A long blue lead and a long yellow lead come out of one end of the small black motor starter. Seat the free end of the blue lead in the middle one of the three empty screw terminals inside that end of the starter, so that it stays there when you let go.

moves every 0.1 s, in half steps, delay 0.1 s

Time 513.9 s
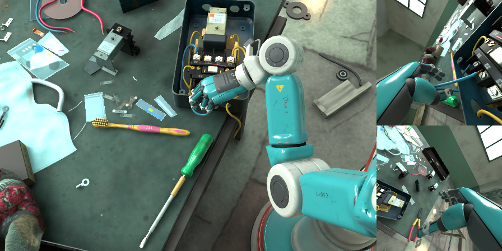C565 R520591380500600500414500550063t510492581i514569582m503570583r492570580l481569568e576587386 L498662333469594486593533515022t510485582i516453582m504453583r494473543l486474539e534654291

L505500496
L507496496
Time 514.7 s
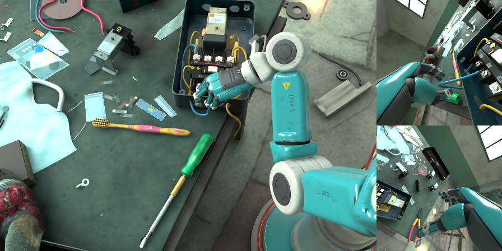C565 R520591380500600500414500550063t510492581i514569582m503570583r492570580l481569568e576587386 L501658333468594487593533515022t510485582i516453582m504453583r494474544l486474539e536654292

L510458497t500506500i500494500m500494500e523496525
L510450497e523492531
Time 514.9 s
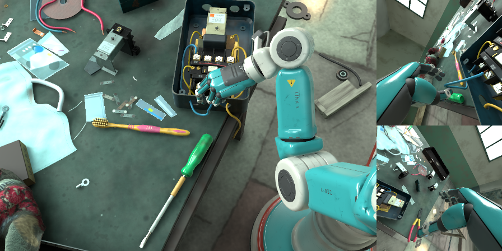C565 R520591380500600500414500550063t510492581i514569582m503570583r492570580l481569568e576587386 L502653333469594487593533515024t510486582i516452583m504452583r494474544l486474539e539654295

L509450495e521490532
L506458495e514490527
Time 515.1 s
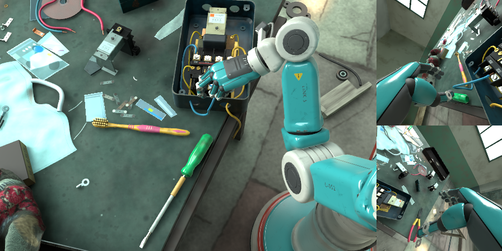C565 R520591380500600500414500550063t510492581i514569582m503570583r492570580l481569568e576587386 L502649333469594487593533515031t510489582i516448583m504448583r494474544l486474539e540653297

L505468496e509490521
L505482496e505494512
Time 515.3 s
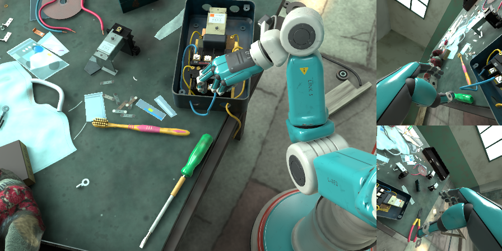C565 R520591380500600500414500550063t510492581i514569582m503570583r492570580l481569568e576587386 L503644332469594486593533515033t510491582i516447582m504448583r494474544l486474539e542652300

L502494496
hold
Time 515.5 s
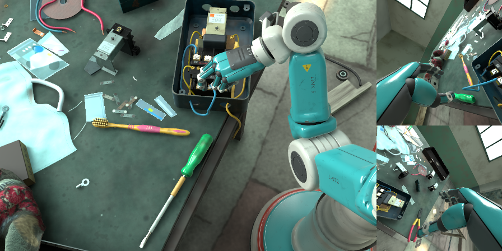C565 R520591380500600500414500550063t510492581i514569582m503570583r492570580l481569568e576587386 L503644332469594487593533515033t510491582i516447582m504447583r494474544l486474539e543651301

hold
hold
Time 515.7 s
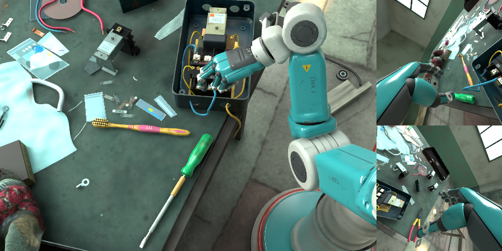C565 R520591380500600500414500550063t510492581i514569582m503570583r492570580l481569568e576587386 L503644332469594486593533515033t510491582i516447582m504447583r494474544l486474539e543651301

hold
hold
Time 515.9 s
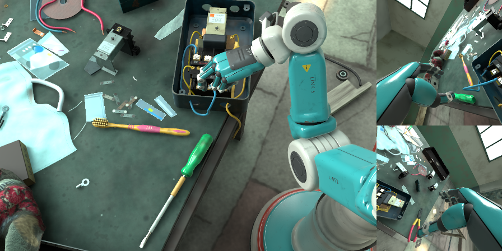C565 R520591380500600500414500550063t510492581i514569582m503570583r492570580l481569568e576587386 L503644332468594486593533515033t510491582i516447582m504447583r494474544l486474539e543651301

hold
hold
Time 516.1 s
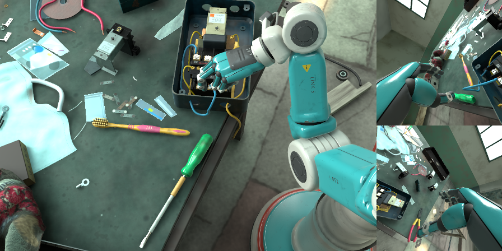C565 R520591380500600500414500550063t510492581i514569582m503570583r492570580l481569568e576587386 L503644332468594486593533515033t510491582i516447582m504447583r494474544l486474539e543651301

done
